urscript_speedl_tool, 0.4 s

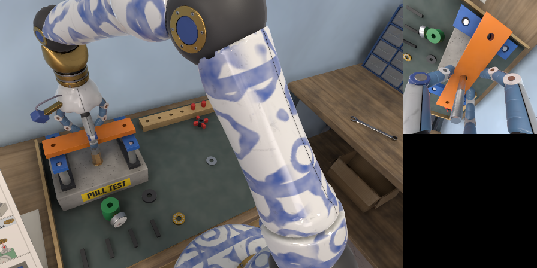R -207 497 449, 2 100 1, -48 0 88, 48, tips 0 -40 146, 24 15 145, -24 15 145. Base. Camera 1453, 8 73 68, 99 -11 0

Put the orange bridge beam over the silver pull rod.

speedl(in_tool([-0.001, 0.000, 0.021, 0.00, 0.00, 0.00]), a=5)
rq_move(197)
set_thumb([0.000, 0.000, 0.000])
set_index([0.000, 0.000, 0.000])
set_middle([0.000, 0.000, 0.000])
set_base([0.000, 0.000, 0.000])
